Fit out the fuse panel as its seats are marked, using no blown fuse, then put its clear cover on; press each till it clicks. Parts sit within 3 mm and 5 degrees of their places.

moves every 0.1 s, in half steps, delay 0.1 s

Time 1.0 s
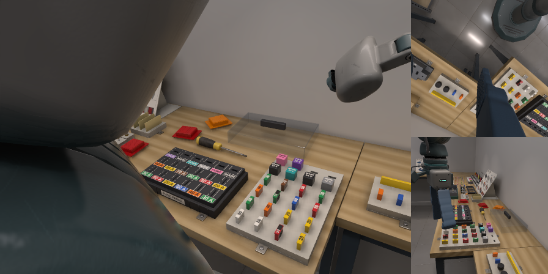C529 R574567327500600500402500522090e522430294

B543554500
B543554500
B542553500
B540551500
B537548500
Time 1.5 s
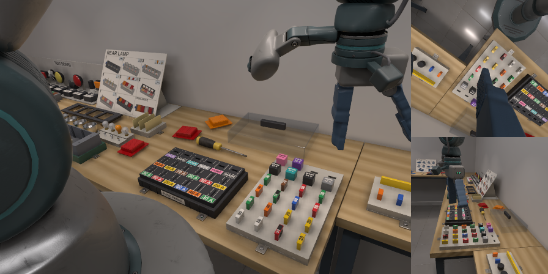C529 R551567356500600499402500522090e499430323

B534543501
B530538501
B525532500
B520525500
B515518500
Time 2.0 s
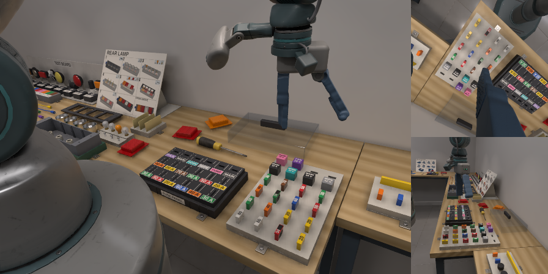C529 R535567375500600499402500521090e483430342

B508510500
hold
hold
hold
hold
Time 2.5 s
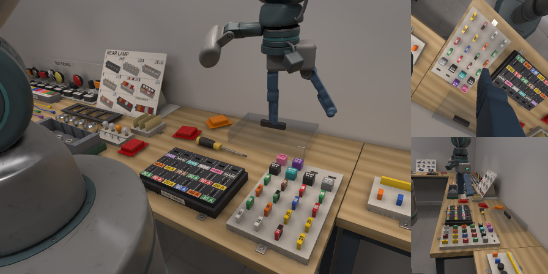C529 R534567377500600500402500521090e482430344

hold
hold
hold
R512508499500506502460
R531522501500512502460
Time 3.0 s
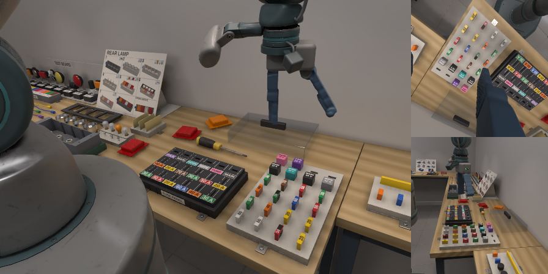C529 R534568378499600500403499523090e483431345

R555542505501518504460
R570552505503522503500
R575556505503524503500
R571550505503524501460
R557542505503524501460
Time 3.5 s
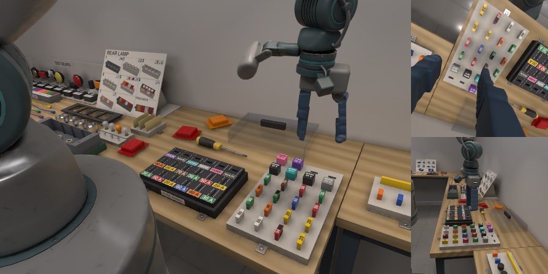C529 R553582380495600501409495542048e501445349

R545532504503522501500
R531522501503518501500
R519512500503514501500
R507504500503508501500
R500500500502504499500
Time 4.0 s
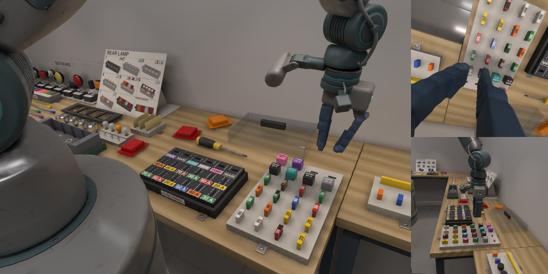C529 R561588380493600504417492555018e508452350

hold
hold
hold
hold
R496494498
R495492496
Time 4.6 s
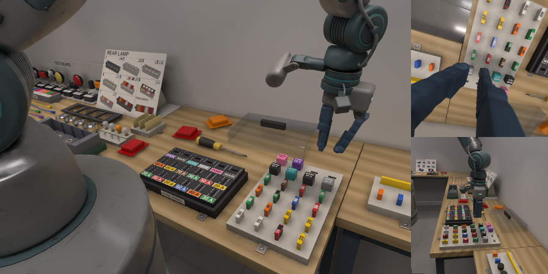C529 R561588381494600504417492556018e507452350

hold
hold
hold
R499502498
R499512498e504518502
R496526498e503534500
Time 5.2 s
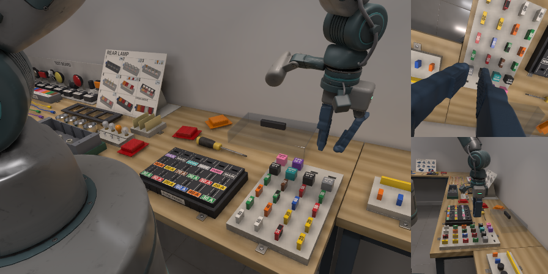C529 R561588380494600504417492556018e508453350

R496542498e504546502
R497548500e505550504
R499544498e505548504
R498536497e503544500
R498536497e501544502
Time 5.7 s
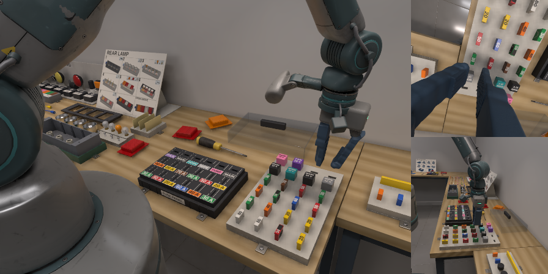C529 R561600380494600504417492556018e508465350

R497538500e501546502
R497538500e501546502
R497528500e497540500
R496514498e497524500
hold
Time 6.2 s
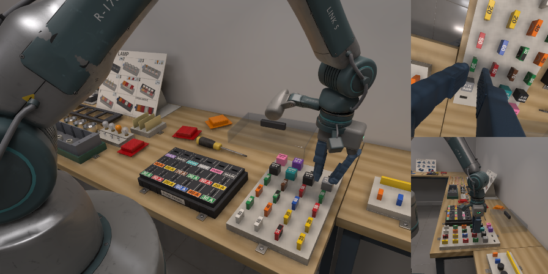C529 R561610380494600504417492556018e507475350

R499496498
hold
hold
R497516500
R497532500
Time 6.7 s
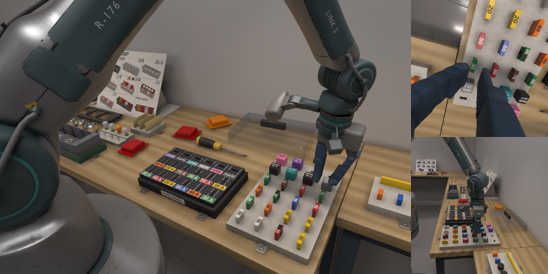C529 R561610380494600504417492556018e508475350

R498542501
R498542501
R497538500
R498532497500500500500
R499524496
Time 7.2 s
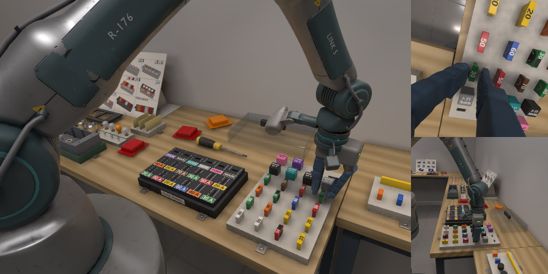C529 R561622381493600504417492556018e513482353

R502518496
R500508497
hold
hold
hold
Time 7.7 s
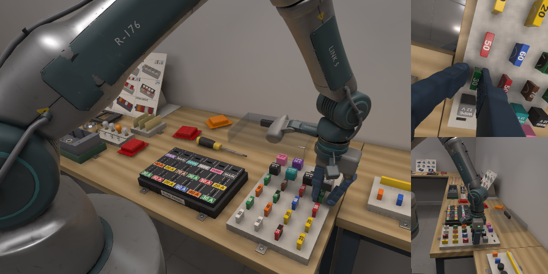C529 R561626380493600504417492556018e514484353

R499498498499500498482
hold
R497498500500500500500
hold
hold
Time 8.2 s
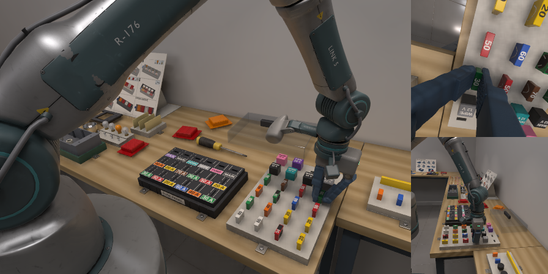C529 R561626380494600504417493556008e514484353

hold
R494484499
R494464499
R479448506
R451442515
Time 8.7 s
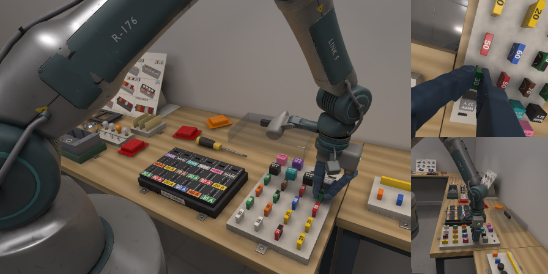C529 R560620381494600504417493556007e511480352

R418454525
R391472535
R376486541
R370494540
R370496540
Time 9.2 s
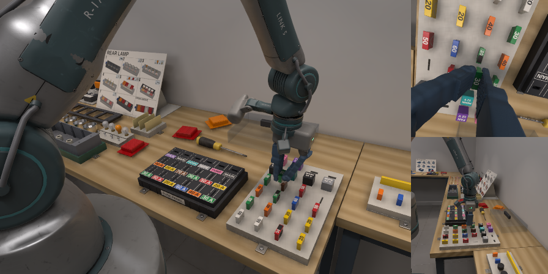C529 R532613390494600503417493556007e495467358

R370496540
R368496541
R368496541
R368496541
R370496543
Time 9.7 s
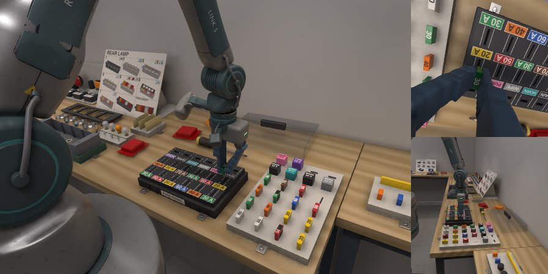C529 R497613402495600503417494556007e476461368

R368496544
R367496542
R373496540
R382496539
R396498535
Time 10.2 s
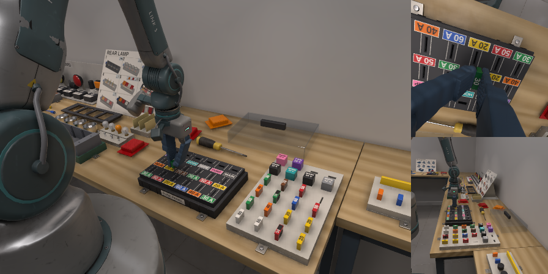C529 R463612413495600503417494556007e455460376

R414502529
R440506520
R467510512
R485510506
hold
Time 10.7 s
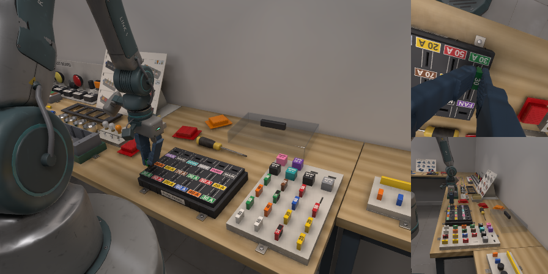C529 R449615418494600504417493556007e447462380

R499500498501500502500
R500498497
hold
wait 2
R502498499
hold
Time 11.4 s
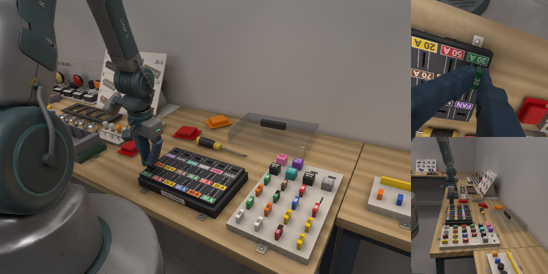C529 R448615418493600504417492556007e447462380

R502498499
hold
R500498497
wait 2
R503500500
R506504501
R504506499
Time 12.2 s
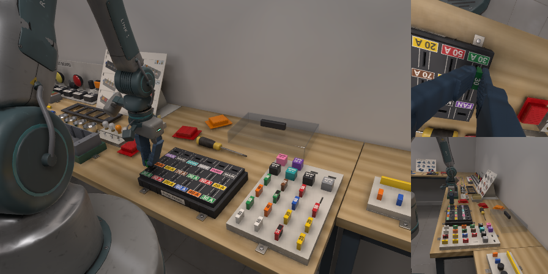C529 R449615418493600504417492556007e448462381

R502506499
R499508498
R499512498
R500518500
R499524498
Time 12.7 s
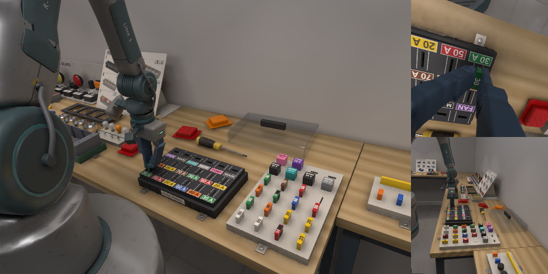C529 R450618418493600504417492556007e448465383

R499528498
R500530497
R500532497
R499528498
R499516498
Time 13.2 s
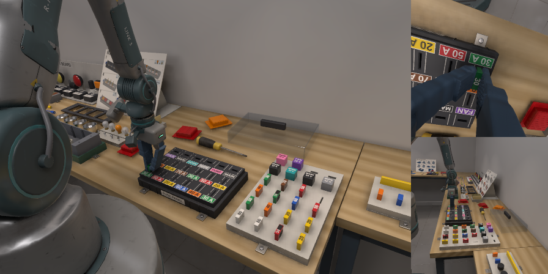C529 R450620418494600504417493556007e448466385

R499502498
R499498498
hold
hold
R499498498500500500511
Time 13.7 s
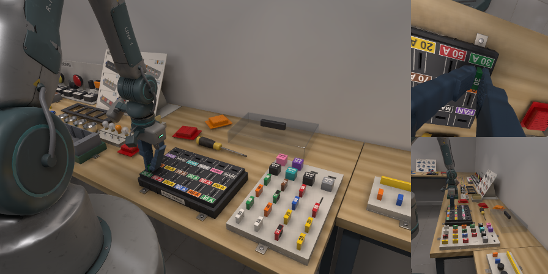C529 R450619418494600504417493556007e448465384

hold
hold
hold
R500494497
R499478498
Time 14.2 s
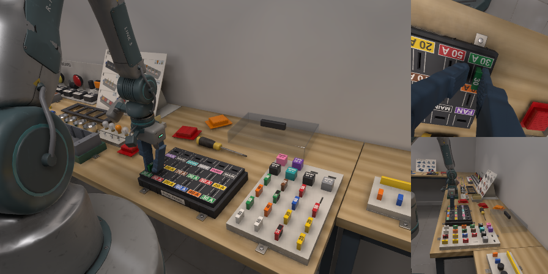C529 R450619418494600504417493556018e448465384

R497458500
R503440498
R514434492
R544448482
R574470471
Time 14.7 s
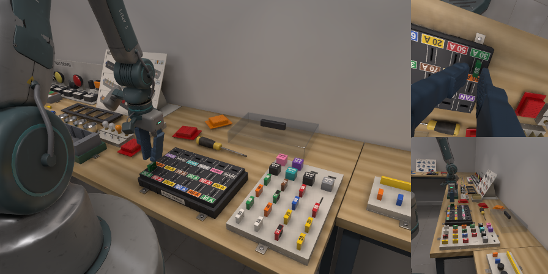C529 R452607418494600504417493556018e449456372

R599492462
R613504457
R618512453
R620514453
R620514453
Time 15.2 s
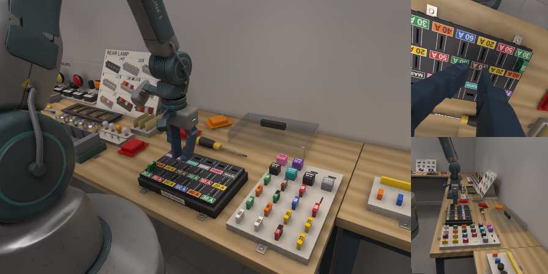C529 R480606407493600504417492556018e467457367

R617514452
R616514454
R614516455
R605520459
R589526464
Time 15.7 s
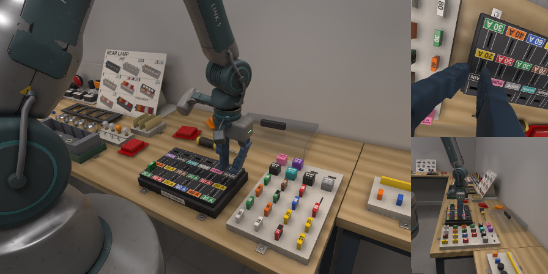C529 R511610395492600504417491556018e486463361

R562536475
R537544486
R515544493
R505538496
R502530496
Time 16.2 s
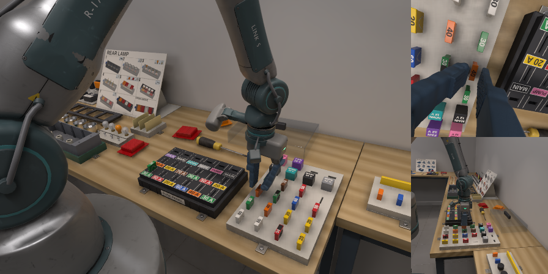C529 R524621390493600504417492556018e496471363

R501522494
R500510497
hold
hold
hold
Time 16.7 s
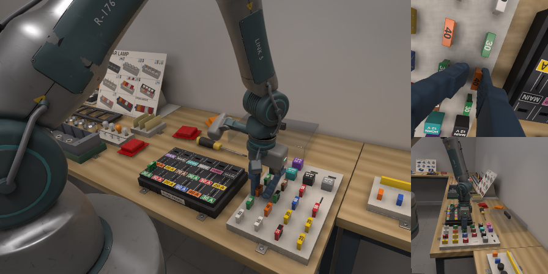C529 R524626390493600504417492556018e498474364

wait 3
R496498498
hold
R497496500
hold
R497498500500500500482
hold
hold
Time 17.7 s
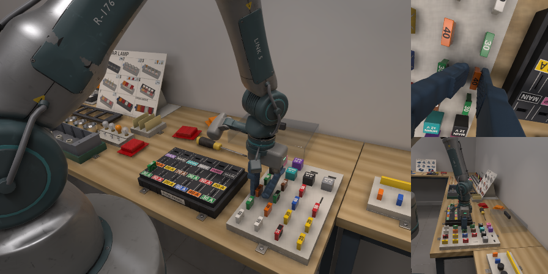C529 R524626390493600504417492556017e498474364

hold
hold
hold
R496494498
R494478499
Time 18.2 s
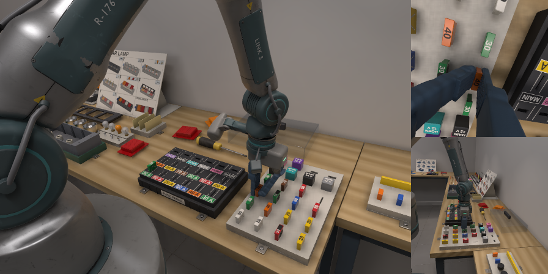C529 R524626390494600504417493556008e498474364

R490460503
R472452513
R449456526
R426468541
R406480554
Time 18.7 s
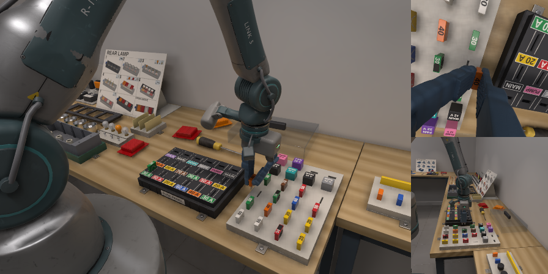C529 R517616394494600504417493556007e488466364

R395488560
R390492560
R390492560
R390492560
R391492562
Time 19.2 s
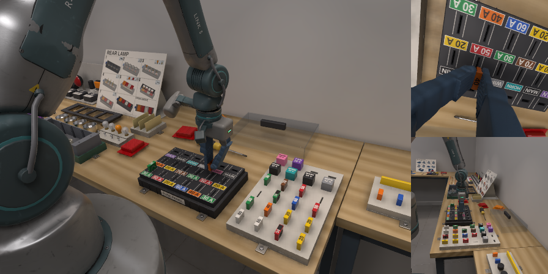C529 R489614410494600503417494556007e470463374

R393494561
R401494555
R413496548
R430498540
R444502532
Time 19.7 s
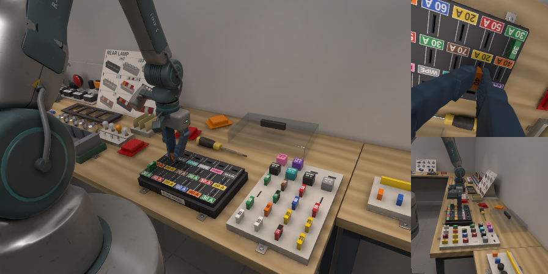C529 R463613425494600503417494556007e454464382

R466508521
R483510510
R494506502
hold
hold
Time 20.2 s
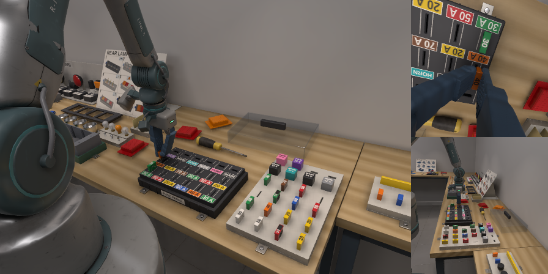C529 R457615430494600504417493556007e451466384

hold
hold
hold
R502498499
R503498498
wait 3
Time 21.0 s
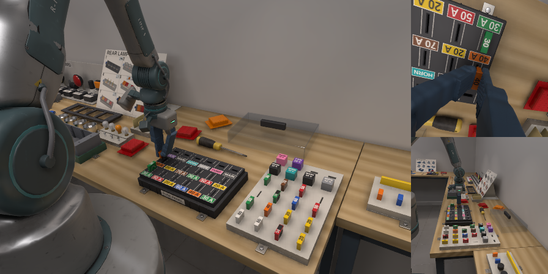C529 R457615429494600504417493556007e452466384

R499502498
R500506497
R500510497
R500514497
R499518498
R499524498
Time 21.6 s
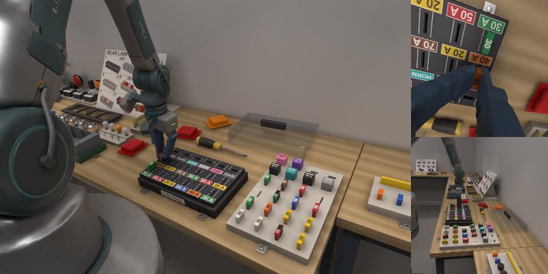C529 R457618429494600504417493556007e452468386

R499528498
R499530498
R499532498
R499528498
R499514498
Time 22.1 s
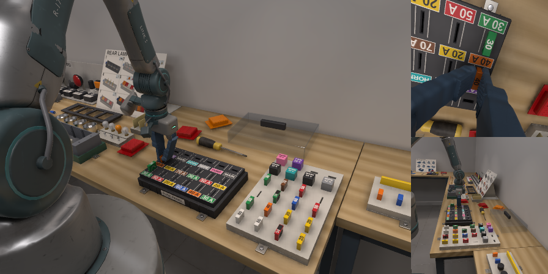C529 R457620429494600504417493556007e452469388

R499502498
R499498498
hold
hold
R499498498500500500511
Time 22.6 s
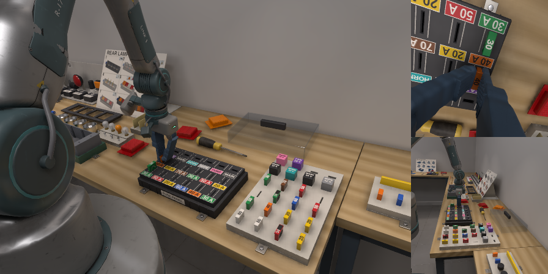C529 R457619429494600504417493556007e452469387

hold
hold
hold
R499486498
R497464500
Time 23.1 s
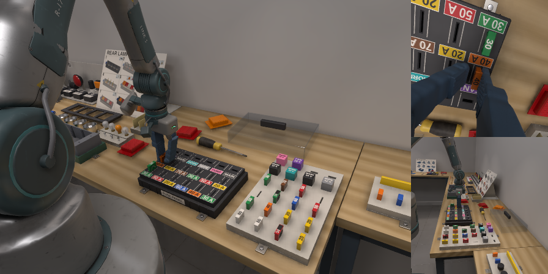C529 R457619429494600504417493556018e452468387

R499442498
R505428494
R528434487
R559454473
R590480460
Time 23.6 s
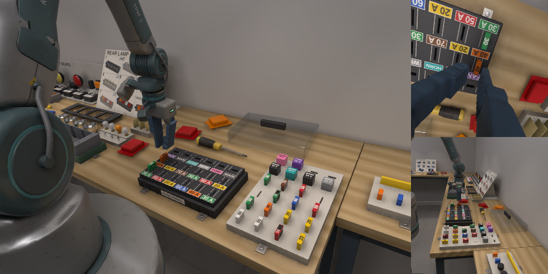C529 R461604428494600504417493556018e453459375

R610500450
R619514445
R620518444
R620518443
R619518445
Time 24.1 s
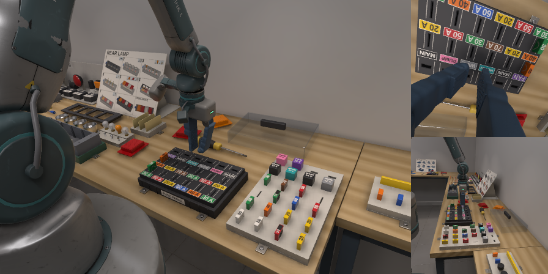C529 R491606414493600504417492556018e472460369

R620520446
R621520445
R621518445
R619518444
R615518447
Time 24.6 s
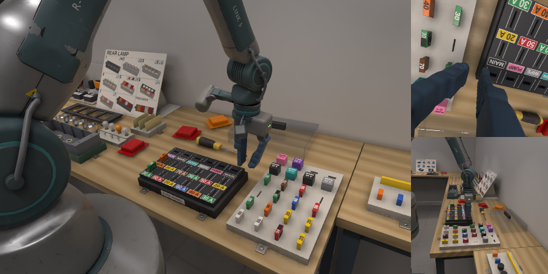C529 R524611400493600504417492556018e492467362

R608520450
R593522457
R574526466
R550530477
R524534489
